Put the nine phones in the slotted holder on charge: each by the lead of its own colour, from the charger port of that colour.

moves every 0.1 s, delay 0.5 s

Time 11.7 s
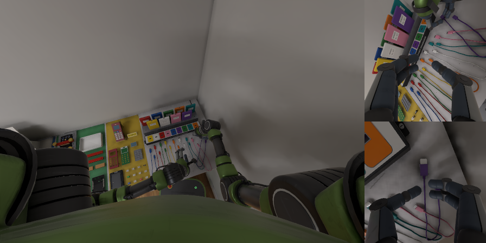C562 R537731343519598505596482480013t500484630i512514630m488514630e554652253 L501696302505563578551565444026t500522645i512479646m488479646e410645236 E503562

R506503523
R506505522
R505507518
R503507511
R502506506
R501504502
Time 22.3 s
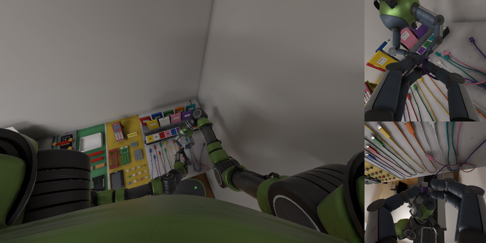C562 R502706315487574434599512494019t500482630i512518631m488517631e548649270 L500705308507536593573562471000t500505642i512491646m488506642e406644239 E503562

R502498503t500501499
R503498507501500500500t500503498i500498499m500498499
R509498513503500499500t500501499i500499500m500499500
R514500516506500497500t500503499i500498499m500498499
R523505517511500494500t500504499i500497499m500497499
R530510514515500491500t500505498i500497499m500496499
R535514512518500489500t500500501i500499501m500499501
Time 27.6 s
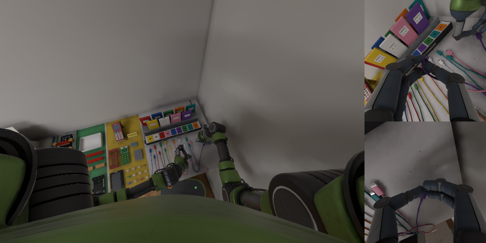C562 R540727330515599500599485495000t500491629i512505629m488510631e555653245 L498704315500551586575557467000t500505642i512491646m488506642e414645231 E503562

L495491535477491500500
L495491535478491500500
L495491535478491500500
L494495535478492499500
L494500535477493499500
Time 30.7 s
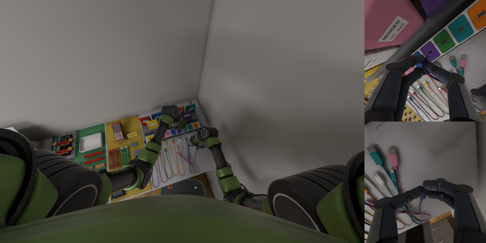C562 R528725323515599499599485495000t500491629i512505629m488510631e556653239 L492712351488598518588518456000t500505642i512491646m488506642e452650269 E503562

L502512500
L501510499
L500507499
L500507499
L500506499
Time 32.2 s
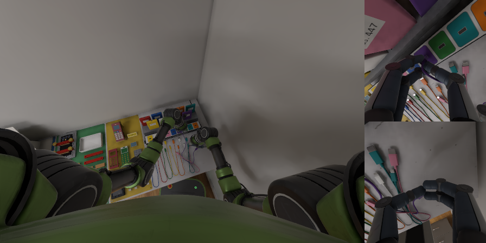C562 R528725324515599500599485495000t500493628i512504629m488504628e556653240 L494721353489598519587519455000t500503640i512489646m488507641e453650272 E503562

Rt500503499i500498499m500498499
Rt500503498i500497499m500497499
Rt500501500i500499500m500499500
Rt500500501i500500501m500500501
L500501501500500500500
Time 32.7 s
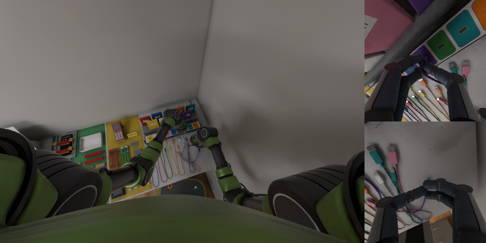C562 R528725324515599500599485495000t500494628i512505629m488505630e556653241 L495722354489598518587518455000t500501639i512488646m488508640e453650273 E503562

hold
Ri500499500m500499500 L500501501
hold
hold
Rt500501499 L500501501
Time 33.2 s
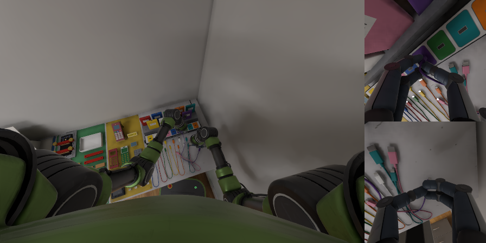C562 R528725324515599500599485495000t500494628i512504630m488504630e556653241 L495722354489598518587518455000t500501639i512488647m488508640e453650273 E503562

L500500501
hold
Ri500499499 L500499501
hold
hold
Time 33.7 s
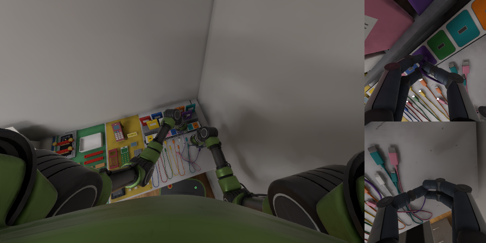C562 R528725324515599500599485495000t500494629i512504630m488504630e556653240 L495722353489598518587518455000t500501640i512488647m488508640e454650272 E503562

R500500499
hold
hold
R502501499500499502500i500501500m500500499
R504502499500498505500t500496500i500504500m500504500
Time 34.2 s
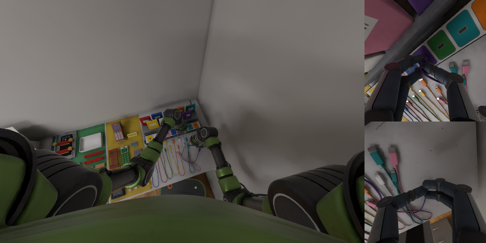C562 R528725324515599499599485495000t500494628i512504630m488504630e556653240 L495722353489598518587518455000t500502640i512488647m488508640e453650272 E503562

R508505498500497509500t500492501i500509500m500509500
R511506498500496511500t500490501i500510500m500510500
R511506498500496511500t500493501m500507501
R509505498500497510500i500504501
R506503499
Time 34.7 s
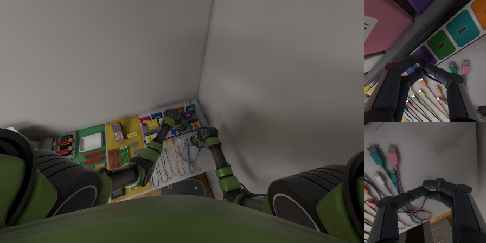C562 R528725323515599500599485495000t500494628i512504630m488504630e556653240 L495722352489598518587518455000t500502640i512488647m488508640e453650272 E503562

R503502499m500501500
hold
hold
hold
hold
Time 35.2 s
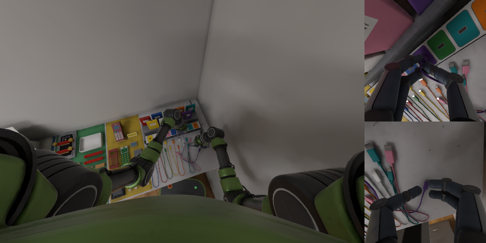C562 R531727323501600500600499500012t500485629i512514630m488514631e555653239 L495722353489598518587518455000t500501640i512488647m488508640e453650272 E503562

hold
R500500500
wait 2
R501505499500501500500
R501511498500503500500
R501517497500505499500
R500520497500506499500
R500518498500505499500
R500513499
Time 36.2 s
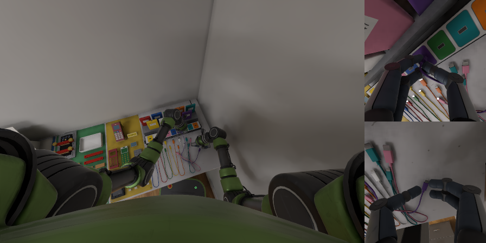C562 R532728323500600500600500500013t500485629i512515631m488514631e555653239 L495722353489598518587518455000t500501640i512488647m488508640e453650272 E503562

R500507499
hold
R500501499
Rt500504500i500496500m500496500
Rt500505500i500495500m500495500
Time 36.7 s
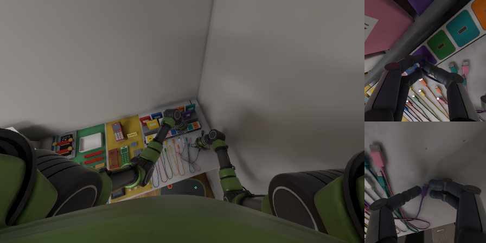C562 R532734322500600500600500494013t500485629i512515631m488514631e555653239 L495722353489598518587518455000t500501640i512488647m488508640e453650272 E503562

Rt500505500i500495500m500495500
Rt500505500i500495500m500495500
Rt500500499i500495500m500500499
Rt500499499i500495499m500500499
Rt500502498i500499499m500497498
Rt500505498i500499498m500495498
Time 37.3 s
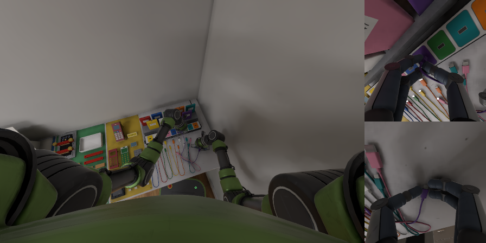C562 R532735322500600500600500493006t500488630i512511631m488511631e555653239 L495722353489598518587518455000t500501640i512488647m488508640e453650272 E503562

Rm500496499
Rm500496498
Rm500495498
Rm500494497 Lt500474481i500532483
Rt500504499i500499500
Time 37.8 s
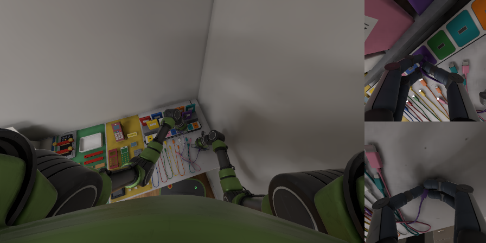C562 R532735322500600500600499493003t500489629i512506630m488511631e555653239 L495722353489598518587518455000t500501640i512488647m488508640e453650272 E503562

hold
hold
L498499502t500486492i500517493m500508495
L496499503t500499500i500501500m500501500
Rt500504498m500493496 Lt500501500i500499500m500499500
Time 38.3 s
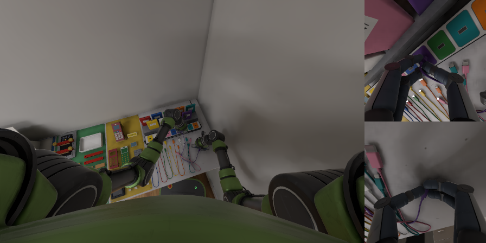C562 R532735322500600500600500493000t500491629i512506629m488511631e555653239 L495722353489598518587518455000t500501640i512488647m488508640e453650272 E503562

L497499502t500502500i500497500m500498500
L498498502t500503499i500496499m500497499
L498495501t500499499i500500499m500500499
L499491501t500510502i500493500m500485503
L499486500t500513504i500495500m500477505
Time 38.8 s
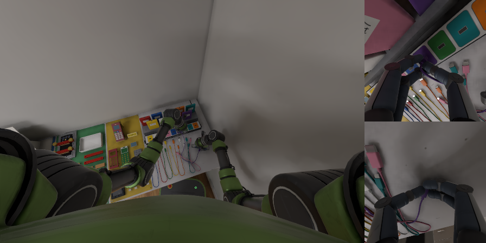C562 R532735323500600500600500493000t500491629i512505629m488511632e555653240 L494721353489598518587518454000t500503641i512487647m488507642e453650272 E503562

L500475499501500500500t500514505m500476506
L501465495503500501500i500500499
L502456489505501502500t500508503i500499500m500488503
L503452481509503502500t500505501m500494501
L503457469512508503500m500496501
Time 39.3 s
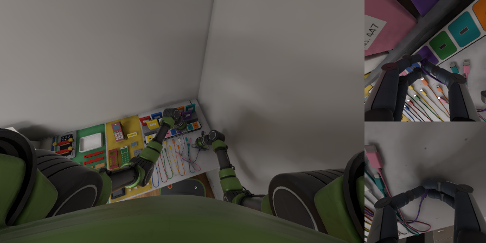C562 R532735322500600500600500493000t500491629i512505629m488511632e555653239 L494720353489598518587518455000t500505640i512481647m488504639e453650271 E503562

L503465459516513503500i500499500
L502474450519517504500
L501480445521519504500
L501483442521521504500
Rt500503498m500492495 L501484441522522504500
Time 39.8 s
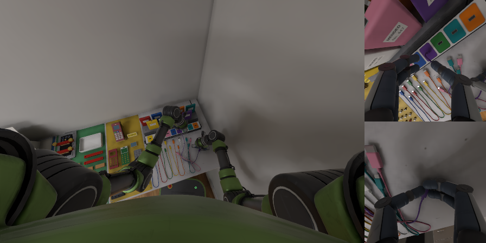C562 R532735322500600500600500493000t500491629i512505629m488511632e555653239 L495704349488596526586523454024t500521645i512480647m488481646e451652263 E503562

L501485441522522504500
L501485441522522504500
R500499500 L501485442522522504500
R500496499 L500486442522522505500
R500490498 L500487444521522504500
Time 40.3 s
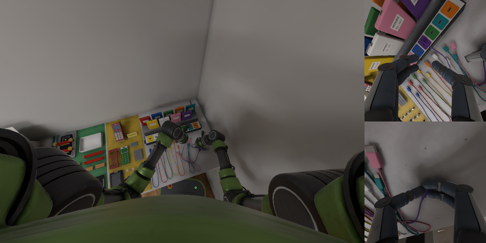C562 R532735322500600500600500493000t500491629i512505629m488511632e555653240 L496696330494585553571541443025t500522645i512479647m488480647e438652240 E503562

R500484497 L501488449520521504500
R499476494499500501500 L502493463517518503500
R497471491497500502500 L504498478513514502500
R489467490492499504500 L504503493
R481466491487498506500 L504506502
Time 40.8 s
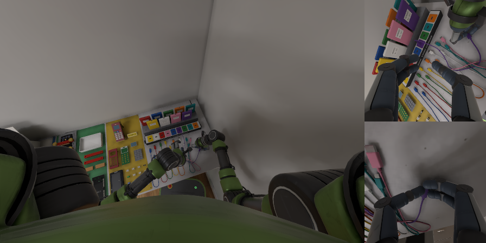C562 R532734323500600500600500493000t500491629i512505629m488511631e555653239 L496690308508566575551562440025t500522645i512479647m488480647e412644228 E503562

R472466492482496509500 L503505505
R466467493479496511500
R463467493478495512500
R461468494477496512500
R461468494477496512500
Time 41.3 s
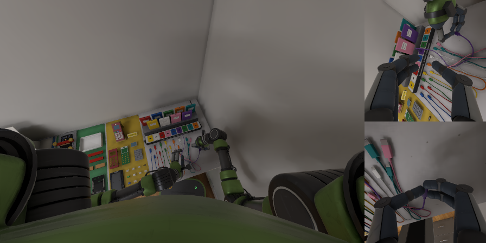C562 R529724320497600494600502494000t500491629i512505629m488510630e556653238 L498689300520553582538573444025t500522645i512479647m488480647e400639233 E503562

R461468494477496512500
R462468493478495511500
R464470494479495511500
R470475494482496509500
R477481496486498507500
